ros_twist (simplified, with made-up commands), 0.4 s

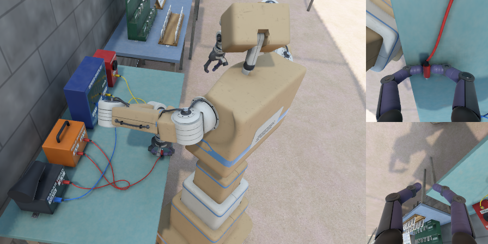R 376 -321 202, 23 -8 -97, 32 95 0, 23, tips 0 -20 146, 0 19 147. L 244 168 -2, 7 -9 -99, 78 63 -1, 13, tips 0 15 129, 0 -15 130. Base. Camera -320 732 1037, 44 -55 -71, -72 -69 8

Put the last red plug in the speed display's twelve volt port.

right_twist: {linear: {x: 0.000, y: 0.000, z: 0.000}, angular: {x: 0.00, y: 0.00, z: 0.00}}
right_gripper: {position: 0.023}
right_thumb: {thumb_x: 0.000, thumb_y: 0.000, thumb_z: 0.000}
right_index: {index_x: 0.000, index_y: 0.000, index_z: 0.000}
left_twist: {linear: {x: 0.000, y: 0.000, z: 0.000}, angular: {x: 0.00, y: 0.00, z: 0.00}}
left_gripper: {position: 0.000}
left_thumb: {thumb_x: 0.000, thumb_y: -0.025, thumb_z: -0.018}
left_index: {index_x: 0.000, index_y: 0.042, index_z: -0.030}
cmd_vel: {linear: {x: 0.000, y: 0.000}, angular: {z: 0.000}}
